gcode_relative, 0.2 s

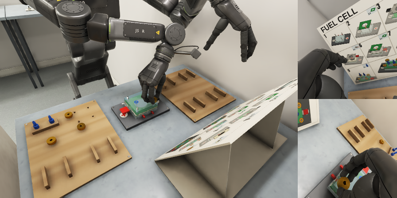R 518 36 62, 0 0 -100, 29 -96 0, 17, tips 17 30 124, 24 62 125, 6 62 125, -10 43 56, -22 42 51. L 619 225 235, 0 -1 -100, -94 -33 0, 96, tips 15 12 123, 21 -106 124, 4 -106 125, -13 -107 122, -28 -105 102. Base. Camera 889 -249 446, -63 45 -64, 56 83 3

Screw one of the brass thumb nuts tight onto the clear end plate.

T1 G91 G1 X-0.2 Y0.2 Z0.4 A0.3 B-0.3 C17.5 S17.9
T1 M100 (thumb) 0.0 -10.5 2.2
T1 M100 (index) 0.8 6.4 1.7
T1 M100 (middle) -0.2 3.7 1.2
T1 M100 (ring) 0.1 -1.2 0.3
T2 G91 G1 X-0.3 Y0.3 Z0.1
